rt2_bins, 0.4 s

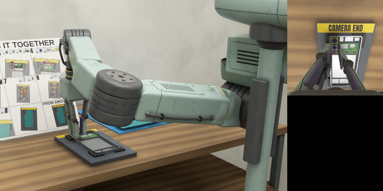R 637 185 49, 1 -2 -100, -19 -98 2, 15. Base. Camera -332 943 477, 67 -70 -26, -72 -69 3

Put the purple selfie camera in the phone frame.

0 133 79 143 128 128 128 212 128 128 128
